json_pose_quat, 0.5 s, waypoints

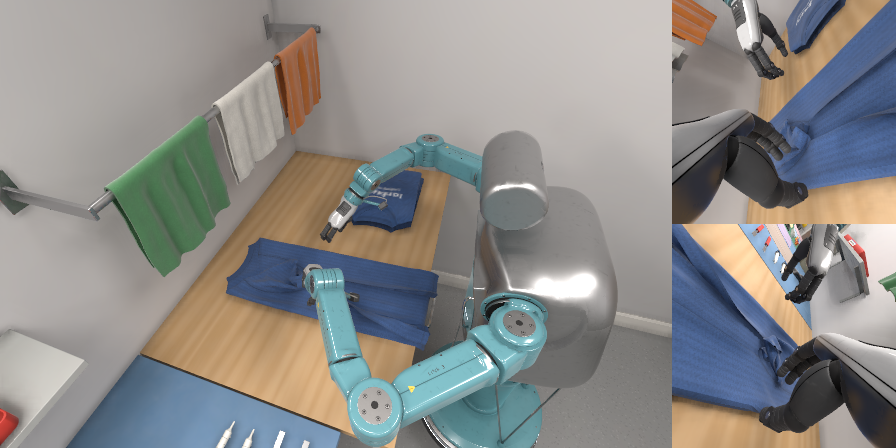R 596 -101 902, 32 -9 -94, 40 91 5, 44, tips 16 17 125, 21 76 125, 4 76 125. L 591 141 903, 32 11 -94, -44 90 -5, 44, tips 15 -18 125, 21 -76 125, 4 -76 125. Base. Camera 289 651 1730, 27 -67 -69, -95 -31 -6
{"right": {"position": [0.596, -0.101, 0.902], "rotation": [0.169, 0.206, 0.964, -0.012], "gripper": 0.044, "thumb": [0.016, 0.017, 0.125], "index": [0.021, 0.076, 0.125], "middle": [0.004, 0.076, 0.125]}, "left": {"position": [0.591, 0.141, 0.903], "rotation": [0.169, -0.229, 0.959, 0.016], "gripper": 0.044, "thumb": [0.015, -0.018, 0.125], "index": [0.021, -0.076, 0.125], "middle": [0.004, -0.076, 0.125]}, "base": [0.000, 0.000, 0.000]}

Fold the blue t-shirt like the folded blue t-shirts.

{"right": {"position": [0.786, -0.080, 0.877], "rotation": [0.281, 0.327, 0.900, -0.063], "thumb": [0.016, 0.017, 0.124], "index": [0.021, 0.077, 0.125], "middle": [0.004, 0.077, 0.126]}, "left": {"position": [0.782, 0.118, 0.877], "rotation": [0.279, -0.347, 0.893, 0.064], "index": [0.021, -0.077, 0.125], "middle": [0.004, -0.077, 0.125]}, "base": [0.001, 0.000, 0.000]}
